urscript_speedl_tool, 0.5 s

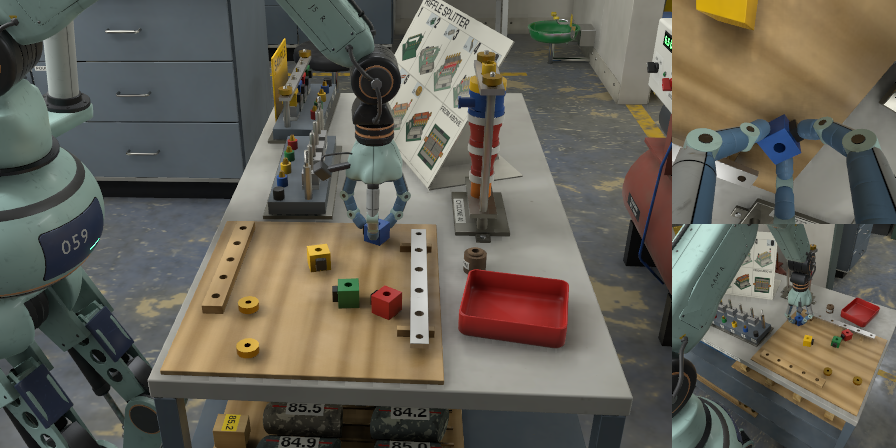R 44 599 1088, -1 100 1, 9 0 100, 32, tips 0 -24 146, 20 11 146, -21 13 146. Base. Camera 634, -1 48 88, 100 3 0

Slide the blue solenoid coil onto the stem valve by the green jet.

speedl(in_tool([0.004, 0.006, -0.031, 0.00, 0.00, -0.02]), a=5)
rq_move(224)
set_thumb([0.000, 0.000, 0.000])
set_index([0.002, 0.002, 0.001])
set_middle([0.000, 0.000, 0.000])
set_base([0.000, 0.000, 0.000])
